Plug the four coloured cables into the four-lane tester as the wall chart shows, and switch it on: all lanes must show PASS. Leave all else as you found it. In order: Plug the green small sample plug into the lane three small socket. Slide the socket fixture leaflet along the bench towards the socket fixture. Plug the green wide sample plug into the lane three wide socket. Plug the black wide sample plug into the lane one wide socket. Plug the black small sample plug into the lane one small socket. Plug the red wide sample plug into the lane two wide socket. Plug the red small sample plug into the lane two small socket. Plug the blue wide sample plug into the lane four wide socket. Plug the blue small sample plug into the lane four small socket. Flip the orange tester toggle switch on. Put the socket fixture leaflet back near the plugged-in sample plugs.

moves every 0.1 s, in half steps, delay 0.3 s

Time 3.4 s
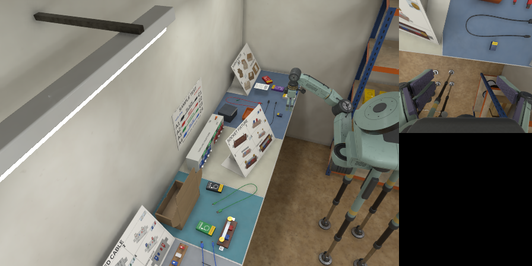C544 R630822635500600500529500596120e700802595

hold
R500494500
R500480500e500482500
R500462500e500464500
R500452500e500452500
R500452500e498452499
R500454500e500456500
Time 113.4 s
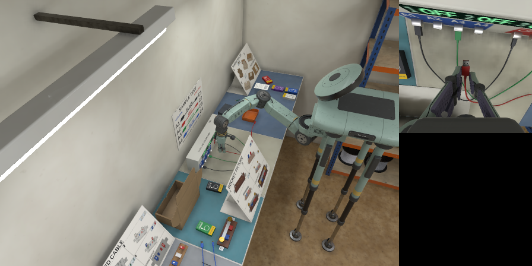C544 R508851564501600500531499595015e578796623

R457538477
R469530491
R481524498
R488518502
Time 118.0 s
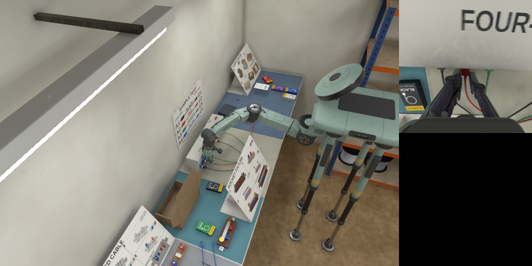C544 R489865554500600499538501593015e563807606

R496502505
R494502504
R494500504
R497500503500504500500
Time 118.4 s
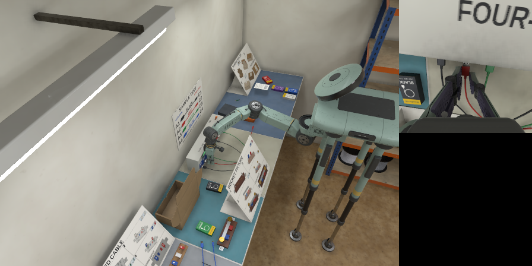C544 R490865555497600495529506595015e565807610

R497500503500508500500
R495500502500512500500
R492500499500516500500
hold
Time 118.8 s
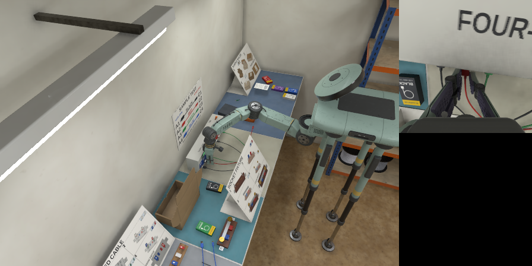C544 R489866555498600495530506595015e565807609

R497500501502506501500
hold
hold
R491500507
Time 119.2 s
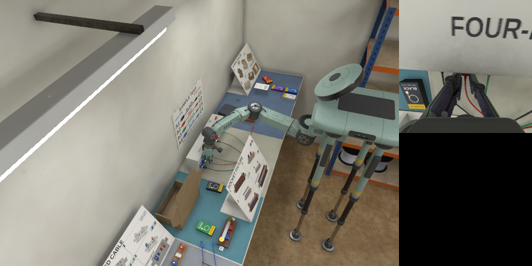C544 R488866555498600495537506593015e564808608

R483498510
R480498511
R478500510
R481500509
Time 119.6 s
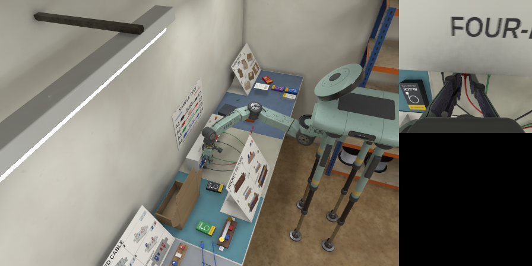C544 R488866555498600495538505592015e564808608

hold
R496500505
R504500502500500504521
R504500500
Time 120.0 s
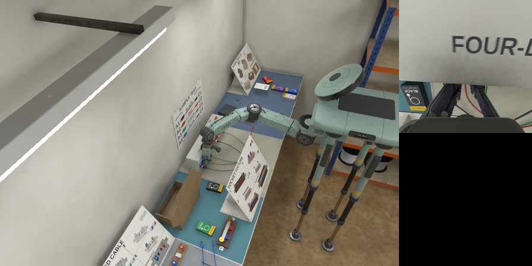C544 R486866555500600495538505592015e563808606

R504500500
hold
hold
hold
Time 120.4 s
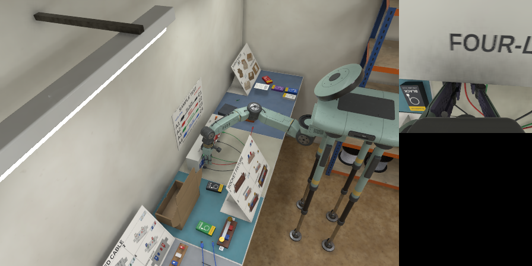C544 R486866556498600495538506592020e563808608

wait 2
R500492500500502500500
R504484502e506484502
R517474512500508500500
R532468522502514501497
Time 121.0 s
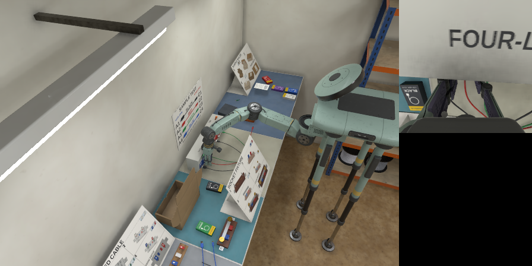C544 R487866556498600495538506592036e564808608

R552464535500524500500
R569462547501532498500e558466564
R580466558501536498500e567462568
R584472564501540498500e574462566
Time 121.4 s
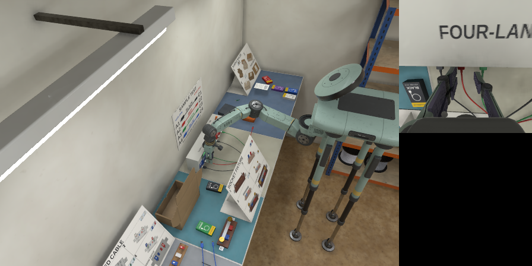C544 R490861558497600495543505590035e566804611

R582482568501540498500e578474566
R580492571502540496500
R579504575500540496500e577512563
R577510581500542496500e580522562
